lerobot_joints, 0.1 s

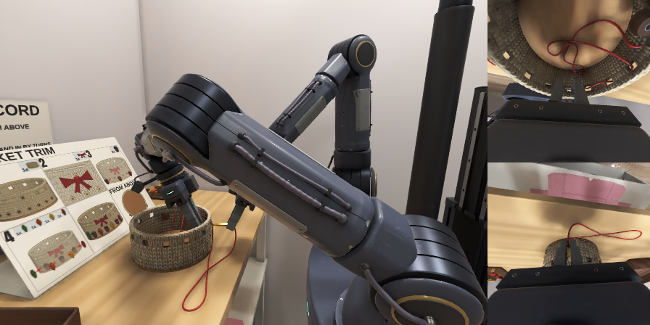R joints -75 23 -43 128 -24 24 39, 373 -39 70, 41 10 -91, -23 97 0, 7. L joints -7 57 35 67 -25 92 -121, 461 -16 75, -41 -10 -91, 23 -97 1, 19. Torso joints 402. Base. Camera 213 520 347, 22 -95 -20, -97 -23 1
{"right_j1.pos": -74.8, "right_j2.pos": 23.3, "right_j3.pos": -42.5, "right_j4.pos": 127.6, "right_j5.pos": -23.5, "right_j6.pos": 24.3, "right_j7.pos": 39.3, "right_grip.pos": 6, "left_j1.pos": -6.9, "left_j2.pos": 57.2, "left_j3.pos": 35.0, "left_j4.pos": 67.0, "left_j5.pos": -25.4, "left_j6.pos": 91.5, "left_j7.pos": -121.1, "left_grip.pos": 17, "t1.pos": 402.5, "forward.pos": 0.0, "left.pos": 0.0, "turn_left.pos": 0.0}

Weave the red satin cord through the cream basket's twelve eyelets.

{"right_j1.pos": -71.8, "right_j2.pos": 24.5, "right_j3.pos": -40.7, "right_j4.pos": 125.4, "right_j5.pos": -22.3, "right_j6.pos": 24.3, "right_j7.pos": 37.2, "right_grip.pos": 0, "left_j1.pos": -6.8, "left_j2.pos": 56.9, "left_j3.pos": 35.1, "left_j4.pos": 68.2, "left_j5.pos": -25.3, "left_j6.pos": 90.8, "left_j7.pos": -120.7, "left_grip.pos": 17, "t1.pos": 402.5, "forward.pos": 0.2, "left.pos": -0.2, "turn_left.pos": 0.0}
